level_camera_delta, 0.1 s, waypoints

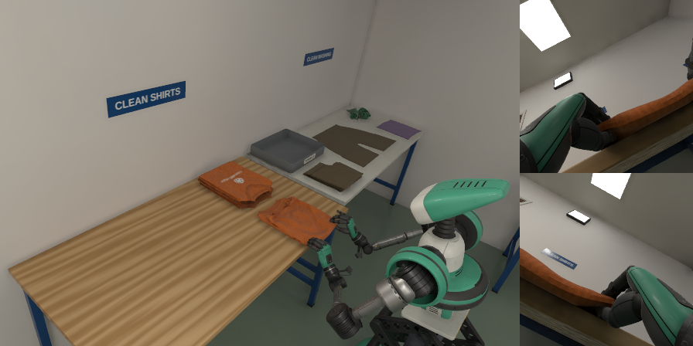R 504 1137 1497, -91 5 42, -4 -100 3, 3, tips 16 32 125, 22 50 126, 5 50 126, -12 48 122, -28 88 110. L 385 1140 1334, -59 8 80, 3 100 -7, 3, tips 15 -35 126, 21 -54 127, 1 -51 127, -13 -48 123, -28 -49 109. Base. Camera 1964, 6 51 86, 99 -11 0

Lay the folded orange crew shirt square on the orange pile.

R499496500498500497497t503535485i497481491m500490495r500500499l500501500 L500496500498500497497t504462483i498522490m504513493r500501499l500500500 B500500500
